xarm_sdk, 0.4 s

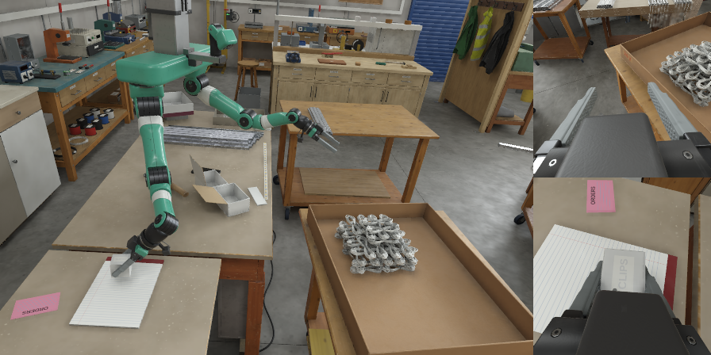R 134 -645 61, -62 -35 -70, -48 88 0, 50. L 718 199 281, 88 -1 -47, 0 -100 0, 80. Base. Camera 843 -1360 955, -24 84 -49, 95 31 7
right.set_servo_cartesian([134.4, -645.3, 60.9, -179.8, -45.4, -151.2])
right.set_gripper_position(528)
left.set_servo_cartesian([718.1, 199.4, 280.8, 179.6, -62.0, 0.1])
left.set_gripper_position(850)
base.move(0.0, 0.0, 0.0)

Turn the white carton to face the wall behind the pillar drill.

right.set_servo_cartesian([150.2, -750.1, 74.1, -178.1, -53.4, -126.5])
right.set_gripper_position(516)
left.set_servo_cartesian([718.2, 199.5, 280.9, 179.6, -61.9, 0.1])
base.move(0.2, 0.0, 0.0)
